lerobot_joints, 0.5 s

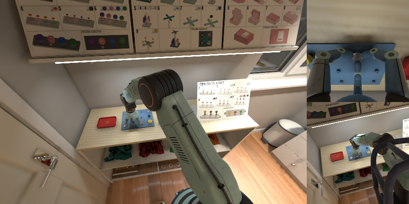R joints -10 40 87 -2 46 -32, 543 104 17, 0 0 -100, 73 69 0, 22, tips 0 -20 132, 16 9 132, -16 9 132. Torso joints 288. Base. Head -25 42. Camera 48 175 666, 67 -31 -67, -42 -91 0
{"j1.pos": -10.5, "j2.pos": 39.9, "j3.pos": 87.3, "j4.pos": -1.7, "j5.pos": 45.6, "j6.pos": -31.8, "grip.pos": 16, "thumb_x.pos": 0.0, "thumb_y.pos": -20.3, "thumb_z.pos": 132.2, "index_x.pos": 16.2, "index_y.pos": 9.4, "index_z.pos": 132.4, "middle_x.pos": -16.0, "middle_y.pos": 8.8, "middle_z.pos": 132.3, "t1.pos": 287.6, "forward.pos": 0.0, "left.pos": 0.0, "turn_left.pos": 0.0, "pan.pos": -24.9, "tilt.pos": 41.9}

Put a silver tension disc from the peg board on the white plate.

{"j1.pos": -10.5, "j2.pos": 37.7, "j3.pos": 87.1, "j4.pos": -1.6, "j5.pos": 48.1, "j6.pos": -31.8, "grip.pos": 5, "thumb_x.pos": 0.0, "thumb_y.pos": -18.4, "thumb_z.pos": 131.1, "index_x.pos": 12.7, "index_y.pos": 7.4, "index_z.pos": 130.6, "middle_x.pos": -14.1, "middle_y.pos": 7.9, "middle_z.pos": 131.0, "t1.pos": 287.6, "forward.pos": 0.0, "left.pos": -0.1, "turn_left.pos": 0.0, "pan.pos": -24.9, "tilt.pos": 41.9}
